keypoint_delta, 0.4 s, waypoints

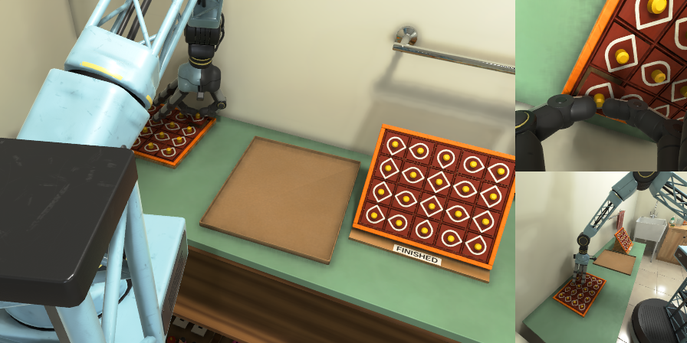R -145 732 1118, -10 99 13, -99 -10 -7, 5, tips 0 -17 158, 30 111 168, 0 11 160, -30 117 164. Camera 772, 2 64 77, 100 -4 0

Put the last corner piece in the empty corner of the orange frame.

R501509499495499500506500500t500502499i500506495m500496498r500500500
